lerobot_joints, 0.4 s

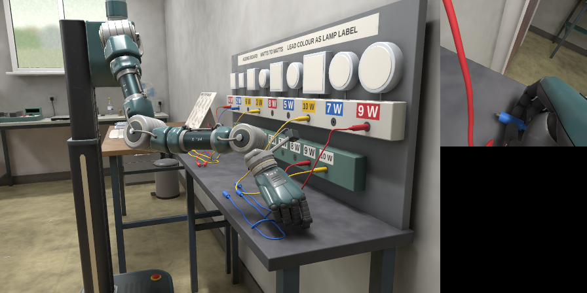R joints 10 29 39 68 0 -56 53, 434 -670 787, 31 2 -95, 7 -100 0, 1, tips 19 34 106, 19 56 108, 6 45 63, -10 43 56, -22 42 51. Torso joints 751. Base. Camera 124 -1269 1085, 22 96 -18, 97 -23 -3
{"j1.pos": 9.6, "j2.pos": 29.0, "j3.pos": 38.7, "j4.pos": 67.6, "j5.pos": -0.3, "j6.pos": -55.7, "j7.pos": 53.0, "grip.pos": 1, "thumb_x.pos": 18.6, "thumb_y.pos": 34.5, "thumb_z.pos": 105.8, "index_x.pos": 18.7, "index_y.pos": 56.4, "index_z.pos": 108.1, "middle_x.pos": 6.4, "middle_y.pos": 44.8, "middle_z.pos": 62.7, "ring_x.pos": -9.9, "ring_y.pos": 43.2, "ring_z.pos": 55.7, "little_x.pos": -22.0, "little_y.pos": 42.3, "little_z.pos": 50.6, "t1.pos": 751.4, "forward.pos": 0.0, "left.pos": 0.0, "turn_left.pos": 0.0}

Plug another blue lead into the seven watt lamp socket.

{"j1.pos": 9.9, "j2.pos": 28.8, "j3.pos": 38.5, "j4.pos": 65.5, "j5.pos": -0.8, "j6.pos": -53.6, "j7.pos": 53.3, "grip.pos": 2, "thumb_x.pos": 18.5, "thumb_y.pos": 33.4, "thumb_z.pos": 105.9, "index_x.pos": 18.4, "index_y.pos": 57.5, "index_z.pos": 108.2, "middle_x.pos": 6.4, "middle_y.pos": 44.9, "middle_z.pos": 62.7, "ring_x.pos": -10.1, "ring_y.pos": 42.7, "ring_z.pos": 55.8, "little_x.pos": -21.4, "little_y.pos": 41.4, "little_z.pos": 51.2, "t1.pos": 751.4, "forward.pos": 0.0, "left.pos": 0.0, "turn_left.pos": 0.0}
